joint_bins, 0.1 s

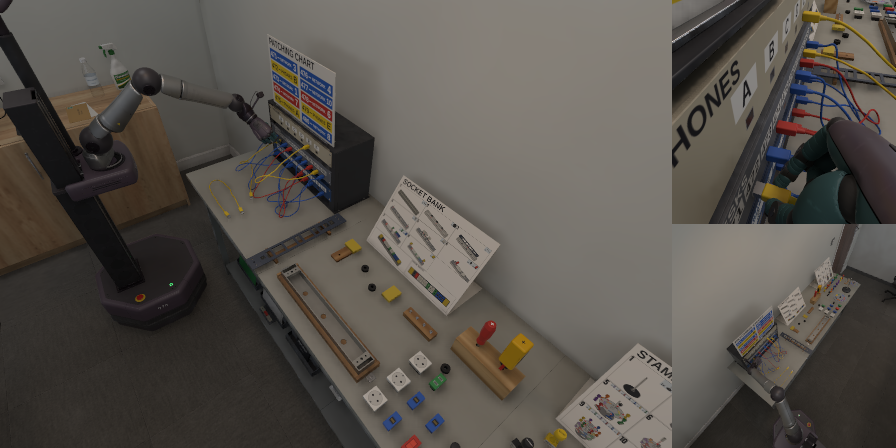R joints 23 50 21 69 107 -45 -45, 745 -232 943, 55 0 -83, -2 -100 -1, 2, tips 15 34 124, 16 58 125, 7 45 63, -10 43 56, -22 41 51. Torso joints 624. Base. Camera 161 -1588 1842, 40 59 -70, 84 -55 2

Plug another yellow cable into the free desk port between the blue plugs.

128 129 128 126 128 128 127 1 128 130 126 129 126 126 128 128 128 128 128 128 128 128 128 128 128 128 128
